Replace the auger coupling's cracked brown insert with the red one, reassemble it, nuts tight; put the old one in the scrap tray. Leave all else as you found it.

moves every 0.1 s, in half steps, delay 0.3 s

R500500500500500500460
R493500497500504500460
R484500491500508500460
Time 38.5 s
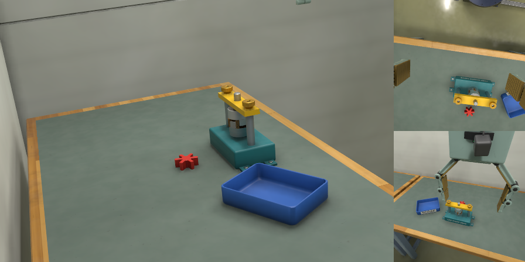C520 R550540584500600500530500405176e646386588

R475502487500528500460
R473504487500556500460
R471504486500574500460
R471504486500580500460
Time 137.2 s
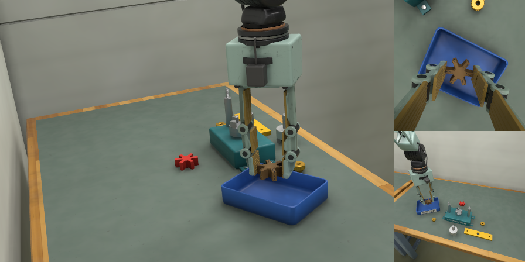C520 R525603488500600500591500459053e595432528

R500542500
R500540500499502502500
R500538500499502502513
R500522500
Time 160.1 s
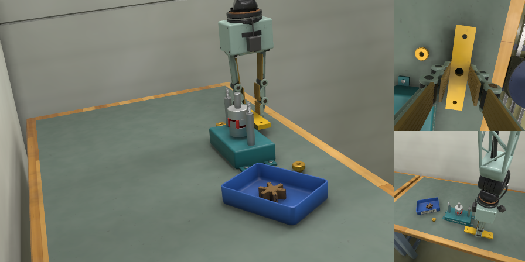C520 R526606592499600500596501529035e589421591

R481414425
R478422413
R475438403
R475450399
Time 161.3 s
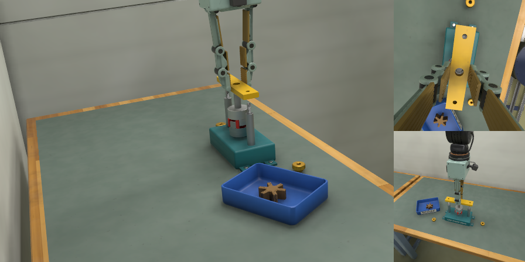C520 R515577550500600501596499529035e600413568

R501510503
R501520503
R499530502
R500530500
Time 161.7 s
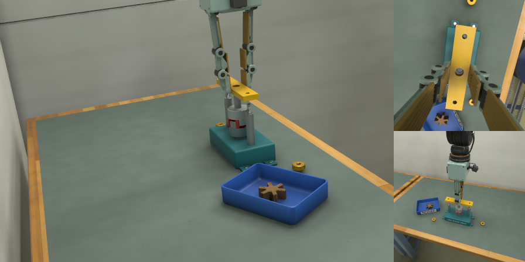C520 R515578550500600500596500529035e600413568

R500530500
R500526500
R502516501
hold
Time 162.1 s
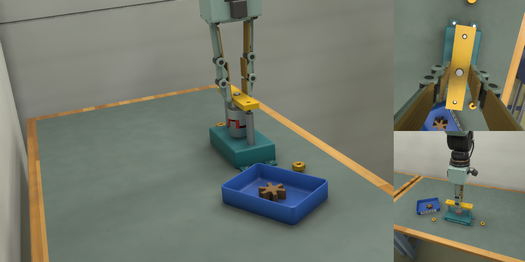C520 R515584550500600500596500529035e596416568

hold
hold
R500502500500500500516
hold
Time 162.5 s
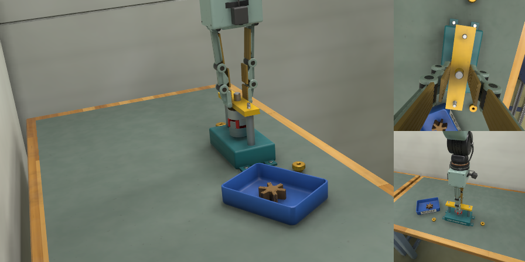C520 R515586551500600500596500529035e596417567

hold
hold
R500496500
R498474499500498500500
R498450504500496500490
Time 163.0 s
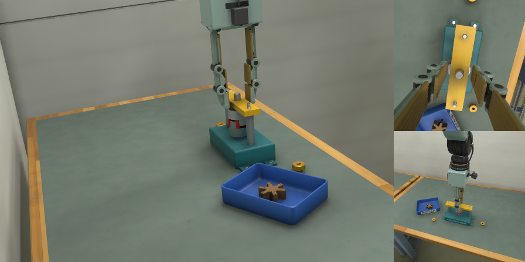C520 R515587551500600500596500529052e595417567

R496440526500490500500
R489452554500480500500
R480478580500470500500
R475498596500462500500
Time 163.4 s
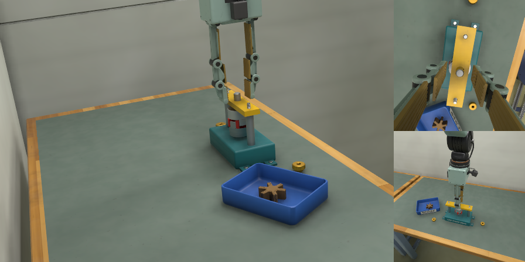C520 R515580551500600500595500531050e600413569

R475516602501460498500
R476528600501460498500
R478542595502460501500
R481554587502460501500
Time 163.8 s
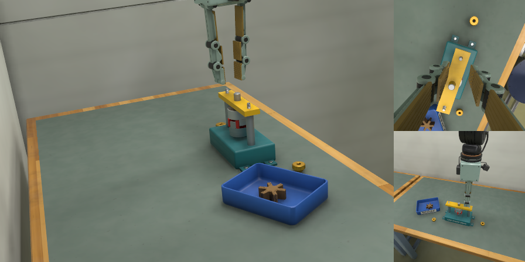C520 R511576568500600499585501552042e598413580

R483570573504460502500
R486584555504462502500
R492596529503462503500
R497598512503464503500
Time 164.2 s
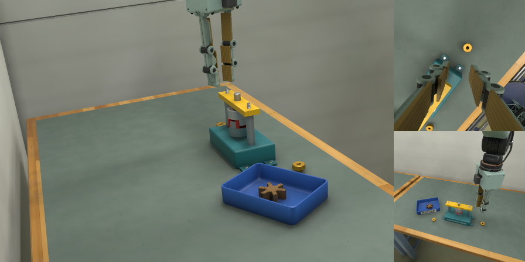C520 R507585587501600499567500574042e590420589

R500586500503474503500
R502564496502486501500
R503534499
hold
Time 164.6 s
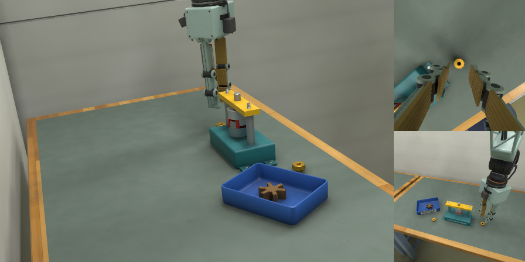C520 R505604592501600499546500589042e580430592

R501500498501500503500
hold
hold
R500512500
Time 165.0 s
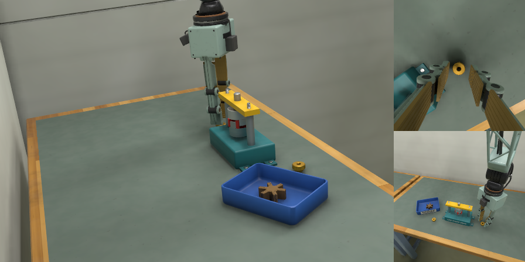C520 R506610592501600500542500591042e577432591

R498522499
R498528499
R498524499
hold
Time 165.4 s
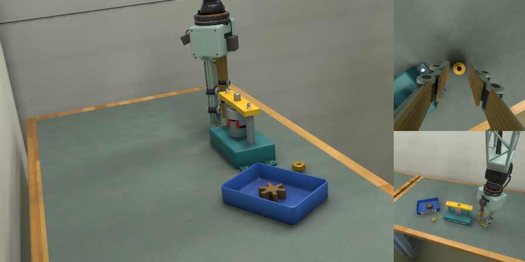C520 R506612592500600500542500591042e576434591

hold
R501500498
R500500500500500500476
R500502500
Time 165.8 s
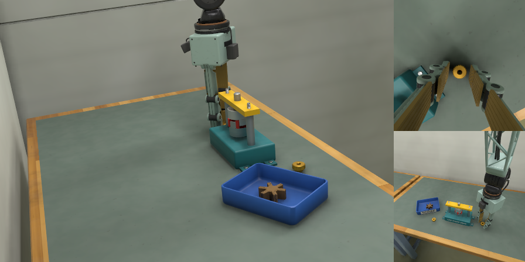C520 R505616592500600500542500591042e575436591

hold
hold
hold
hold
